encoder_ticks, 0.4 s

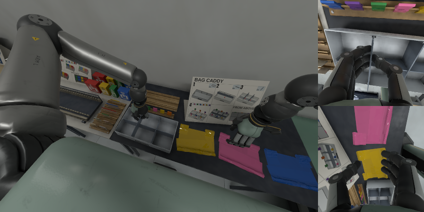R joints 123 54 -126 132 -72 8 -17, 400 -265 932, 0 0 -100, -100 0 0, 50, tips 0 -35 145, 23 33 146, 0 33 146, -23 33 146. L joints 108 39 -128 126 -66 -6 -100, 407 228 839, 2 10 -99, -2 -99 -10, 0, tips 0 9 144, 23 -6 146, 0 -6 146, -23 -6 146. Torso joints 707. Base. Head 17 54. Camera 124 21 1423, 55 17 -82, 29 -96 0
3445,2664,614,3551,1234,2140,1860,50,0,-35,145,23,33,146,0,33,146,-23,33,146,3272,2491,589,3481,1298,1982,916,0,0,9,144,23,-6,146,0,-6,146,-23,-6,146,707,0,0,2048,2243,2668

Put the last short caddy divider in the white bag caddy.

3445,2664,614,3551,1235,2139,1860,50,0,-35,144,23,33,147,0,33,147,-23,33,147,3245,2493,598,3469,1295,1964,907,0,0,-14,131,23,8,140,0,7,140,-23,8,139,707,0,0,2048,2241,2669
